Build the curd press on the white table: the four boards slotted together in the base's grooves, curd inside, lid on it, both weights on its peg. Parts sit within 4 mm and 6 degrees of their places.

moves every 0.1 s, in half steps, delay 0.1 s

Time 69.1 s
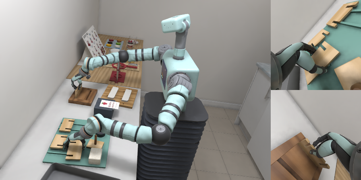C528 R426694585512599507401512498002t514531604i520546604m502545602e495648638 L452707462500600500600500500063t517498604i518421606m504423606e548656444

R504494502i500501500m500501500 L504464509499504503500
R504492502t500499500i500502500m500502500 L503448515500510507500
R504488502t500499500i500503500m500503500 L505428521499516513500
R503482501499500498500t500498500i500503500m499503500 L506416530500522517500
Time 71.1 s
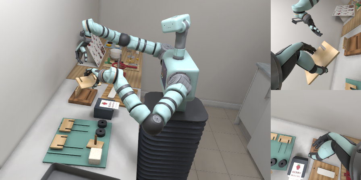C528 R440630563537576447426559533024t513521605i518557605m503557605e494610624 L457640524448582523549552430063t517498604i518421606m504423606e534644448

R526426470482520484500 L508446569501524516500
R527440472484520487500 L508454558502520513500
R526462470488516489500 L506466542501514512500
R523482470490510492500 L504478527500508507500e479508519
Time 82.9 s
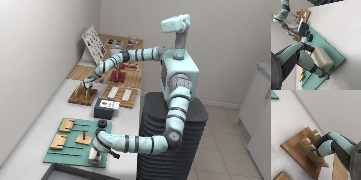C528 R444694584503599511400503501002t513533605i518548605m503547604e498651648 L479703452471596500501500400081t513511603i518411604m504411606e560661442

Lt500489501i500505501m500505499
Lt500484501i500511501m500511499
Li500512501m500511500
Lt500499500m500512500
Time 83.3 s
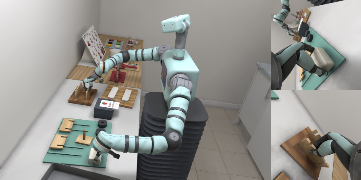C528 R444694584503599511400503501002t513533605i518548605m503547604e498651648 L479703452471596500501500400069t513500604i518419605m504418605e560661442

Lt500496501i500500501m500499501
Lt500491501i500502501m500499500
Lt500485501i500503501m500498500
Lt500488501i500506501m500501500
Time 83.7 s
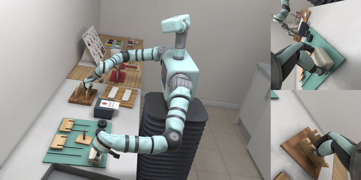C528 R444694584503599511400503501002t513533605i518548605m503547604e498651648 L479703452471596500501500400068t513499605i518419606m504418605e560661442

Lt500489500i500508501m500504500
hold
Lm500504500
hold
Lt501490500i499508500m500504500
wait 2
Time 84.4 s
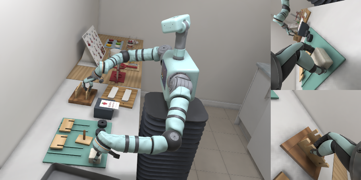C528 R444694584503599511400503501002t513533605i518548605m503547604e497651648 L479703452471596500501500400062t513496605i517422606m504421605e560661442

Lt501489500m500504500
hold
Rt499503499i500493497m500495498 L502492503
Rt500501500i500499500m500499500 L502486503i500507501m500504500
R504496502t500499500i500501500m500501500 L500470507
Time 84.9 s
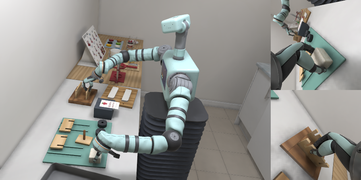C528 R444694584503599512400503501004t513530605i518547604m503547604e497651648 L479703452471596500501500400059t514494605i517423606m504422605e560661442

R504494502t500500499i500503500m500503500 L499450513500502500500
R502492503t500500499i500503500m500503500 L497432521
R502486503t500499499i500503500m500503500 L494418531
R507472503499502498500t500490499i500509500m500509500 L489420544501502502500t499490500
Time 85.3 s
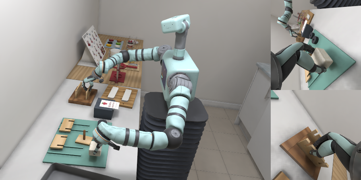C528 R444693584503599512400503501008t513530605i518551605m503550604e497650648 L478689456471596500500500400058t514494605i517424606m504423606e559654440

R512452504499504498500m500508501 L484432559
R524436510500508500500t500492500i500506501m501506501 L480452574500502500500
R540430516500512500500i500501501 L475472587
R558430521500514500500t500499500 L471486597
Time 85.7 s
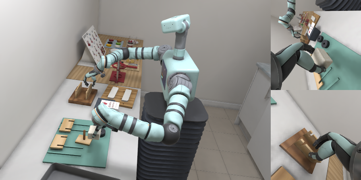C528 R449680586504599511400503507025t513521604i518559605m503557605e496643650 L473679471471596500499499400057t513493605i517424606m504423605e553651441

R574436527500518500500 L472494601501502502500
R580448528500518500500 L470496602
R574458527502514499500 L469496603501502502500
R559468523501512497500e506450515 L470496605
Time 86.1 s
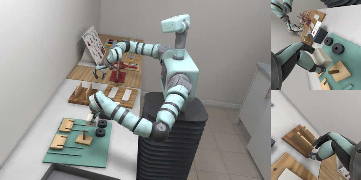C528 R465669591504599510402502519024t513521604i518557606m504558605e497630656 L466679493471596500498499400057t513493605i517424606m504423605e542654446

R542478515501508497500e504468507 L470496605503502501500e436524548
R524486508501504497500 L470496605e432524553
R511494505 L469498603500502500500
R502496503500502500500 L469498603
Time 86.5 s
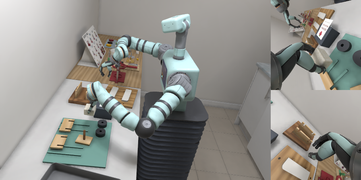C528 R471667593506599510403503522024t513521604i518557606m504558605e498625658 L459679516471596501496499400057t513493605i517424606m504423606e528658457

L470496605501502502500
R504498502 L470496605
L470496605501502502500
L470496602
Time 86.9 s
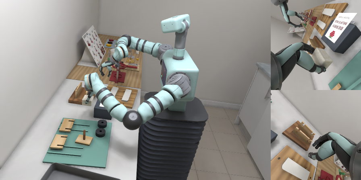C528 R471667593505599510403503523024t513521604i518557606m504558605e498624658 L452679539471596501495500400057t513493605i517424606m504423605e515658471

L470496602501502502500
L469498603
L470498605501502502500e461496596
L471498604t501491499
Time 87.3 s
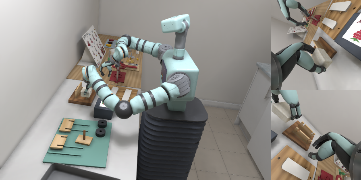C528 R471667593506599510403503523024t513521604i518557606m504558605e498624658 L445679561471596502494500400057t513493605i517424606m504423605e505657490

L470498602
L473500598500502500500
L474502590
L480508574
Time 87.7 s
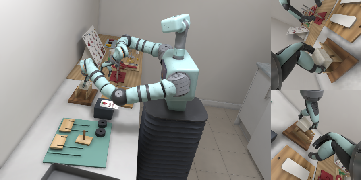C528 R471667593506599510403503523024t513521604i518557606m504558605e498624658 L438679583472596502492500400057t513492605i517424606m504423605e500651511

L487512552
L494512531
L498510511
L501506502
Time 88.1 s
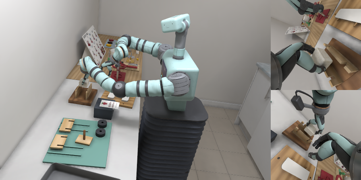C528 R471667593505599510403503523024t513521604i518557606m504558605e498624658 L436682591471596502492499400057t513492605i517424606m504423605e500650521

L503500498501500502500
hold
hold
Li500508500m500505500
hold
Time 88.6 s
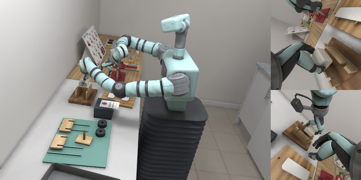C528 R471667593506599510403503523024t513521604i518557606m504558605e498624658 L436683591470596502492500400057t513492605i517424606m504423606e500650520

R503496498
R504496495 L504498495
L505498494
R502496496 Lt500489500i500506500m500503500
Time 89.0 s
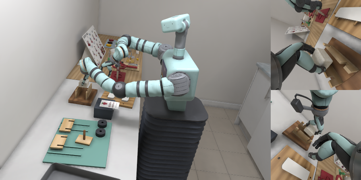C528 R471667593506599510403503523024t513521604i518557606m504558605e498624657 L436683590471596502492500400056t513493605i518425606m504424606e500651520

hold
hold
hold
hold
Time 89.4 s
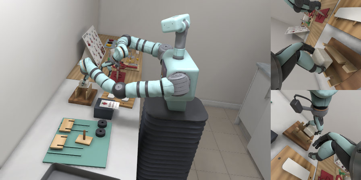C528 R471666593506599510403503523024t513521604i518557606m504558605e497624657 L436683590471596502492500400056t514492605i518425606m504424606e500651520

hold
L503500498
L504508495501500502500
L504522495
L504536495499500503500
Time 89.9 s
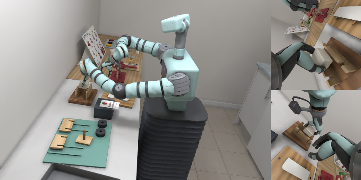C528 R471666593506599510403503523024t513521604i518557606m504558605e497624657 L436686590470595502492500400056t514492605i518425606m504424606e501653519

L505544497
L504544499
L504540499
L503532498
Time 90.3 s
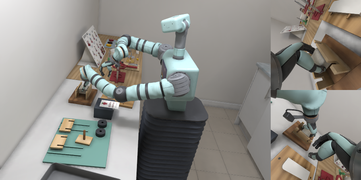C528 R471666593506599510403503523024t513521604i518557606m504558605e497624657 L436697590469595502492500400056t514492605i518425606m504424606e502657520

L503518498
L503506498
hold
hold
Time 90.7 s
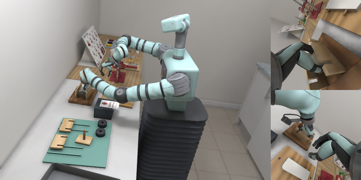C528 R471666593505599510403503523024t513521604i518557606m504558605e497624657 L436700589469595502492500400055t513492605i518425606m504424606e503659521

hold
R502498499 Lt500493499i500505500m500503499
Lt500498500i500502500m500501500
L503494501t500501500i500499500m500499500
L504490499t500501500
L503486498t500501500i500498500m500498500
L503480498t500502500i500498500m500497500
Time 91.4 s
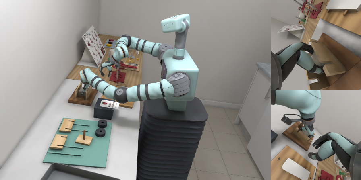C528 R471667593506599510403503523024t513521604i518557606m504558605e497624657 L436699590469595502492500400060t513495605i518423606m504423606e503658521

L502462496t500507500i500494500m500494500
L503448493500498500500t500514499i500490499m500490500
L502444482502492499500i500491499m500493500
L501448470502484499500t500507499i500496499
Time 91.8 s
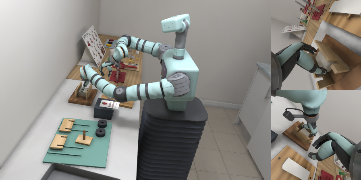C528 R471667593505599510403503523024t513521604i518557606m504558605e498624657 L436691589469595502494500400077t513504605i518414605m503415606e501655517

L500464454502476499500
L498480443502470496500i500501500
L498492436504466495500
L499498435503464498500
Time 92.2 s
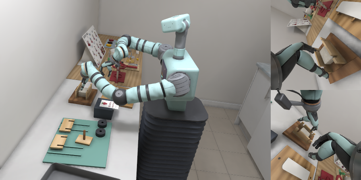C528 R471667593506599510403503523024t513521604i518557606m504558605e498624657 L435684578471596497514502401081t513508604i518416606m503413606e502656506

L498502433503464498500
L498502433502464496500
L498500433502464496500
L498500433502464496500
